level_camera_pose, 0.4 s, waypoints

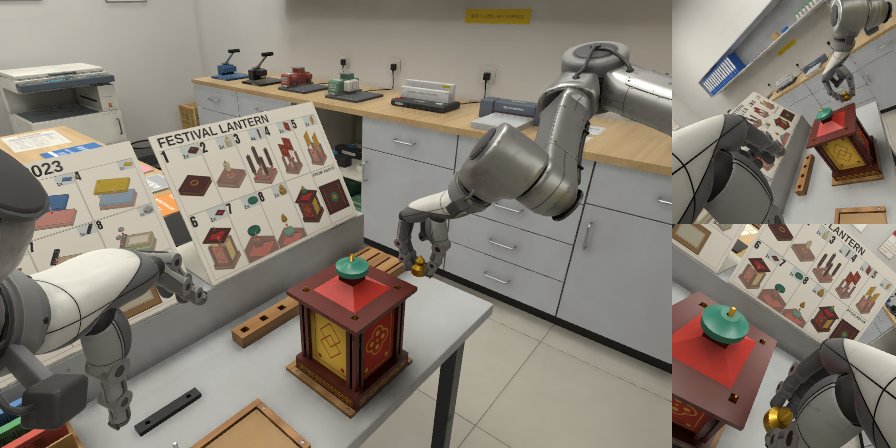R 133 392 628, 0 100 0, -65 0 76, 17, tips 16 33 134, 25 66 135, 7 65 135, -11 45 61. L -164 281 312, 8 94 33, -22 34 -91, 104, tips 9 10 133, 25 -112 135, 6 -113 135, -11 -113 131. Base. Camera 584, -1 45 89, 100 2 0
R533598407500600500435500576017t500500500i500500500m500500500r500500500 L459570328508594533478534409104t500500500i500500500m500500500r500500500 B500500500

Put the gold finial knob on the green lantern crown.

R528586405500600500417500556002t502517495i499491497m499491497r500502500
